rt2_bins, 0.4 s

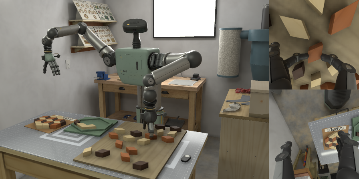R 445 -532 1274, 0 0 -100, 0 100 0, 126, tips 0 -75 145, 23 74 147, 0 74 147, -23 74 147. L 476 381 993, 0 1 -100, 76 64 1, 30, tips 0 26 129, 23 -95 135, 0 -21 130, -23 -96 135. Base. Camera 1565 1071 1570, -79 -57 -23, -58 81 -2

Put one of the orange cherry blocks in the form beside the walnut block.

0 128 128 128 128 128 128 0 128 128 128 128 128 128 128 128 128 128 128 128 128 128 138 128 128 128 226 128 128 128 128 134 131 128 128 128 128 131 130 128 128 128
